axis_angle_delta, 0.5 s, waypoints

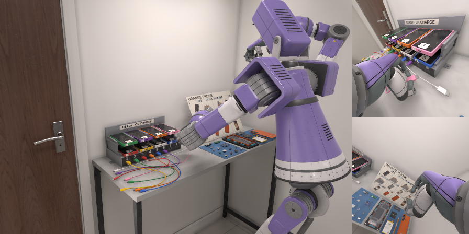R 400 -274 1331, 0 0 -100, 100 0 0, 11, tips 17 28 106, 17 66 108, 6 43 74, -10 40 66. L 493 134 910, 30 -17 -94, -46 -89 1, 5, tips 18 -33 106, 18 -60 108, 7 -45 63, -10 -43 56. Base. Camera -479 1000 1428, 74 -61 -27, -63 -77 1

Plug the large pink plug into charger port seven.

right position: 0.0 0.0 0.0; gripper: 1.2; thumb: 0.0 0.0 -0.1; index: 0.0 0.0 0.0; middle: 0.0 0.0 0.0; ring: 0.0 0.0 0.1
left position: 2.3 3.6 -2.3; rotation: 0.00 0.00 1.00 21.1; gripper: 0.0; thumb: 0.0 -0.3 -0.1; index: 0.1 0.5 -0.2; middle: 0.0 0.0 0.0; ring: 0.0 0.1 0.1
